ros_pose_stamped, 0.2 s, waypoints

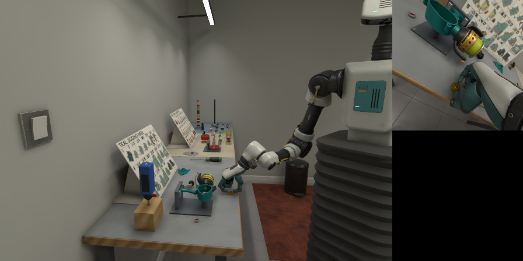R 364 -388 804, 0 1 -100, 71 -70 0, 11, tips 17 28 106, 18 66 108, 6 43 74, -10 40 66, -21 39 60. Base. Camera 1040 279 1300, -58 -79 -21, -80 60 -2
pose: {position: {x: 0.3638, y: -0.3879, z: 0.8045}, orientation: {x: -0.923, y: -0.385, z: -0.002, w: 0.002}}
gripper: {position: 0.0112}
thumb: {thumb_x: 0.0173, thumb_y: 0.0283, thumb_z: 0.1063}
index: {index_x: 0.0176, index_y: 0.0656, index_z: 0.1079}
middle: {middle_x: 0.0062, middle_y: 0.0434, middle_z: 0.0739}
ring: {ring_x: -0.0098, ring_y: 0.0405, ring_z: 0.0658}
little: {little_x: -0.0215, little_y: 0.0393, little_z: 0.0598}
base: {forward: 0.0000, left: 0.0000, turn_left: 0.000}

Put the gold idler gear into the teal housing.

pose: {position: {x: 0.3639, y: -0.3881, z: 0.8021}, orientation: {x: -0.923, y: -0.385, z: -0.002, w: 0.002}}
thumb: {thumb_x: 0.0173, thumb_y: 0.0287, thumb_z: 0.1064}
index: {index_x: 0.0175, index_y: 0.0657, index_z: 0.1080}
middle: {middle_x: 0.0062, middle_y: 0.0435, middle_z: 0.0741}
ring: {ring_x: -0.0099, ring_y: 0.0405, ring_z: 0.0659}
little: {little_x: -0.0212, little_y: 0.0393, little_z: 0.0599}
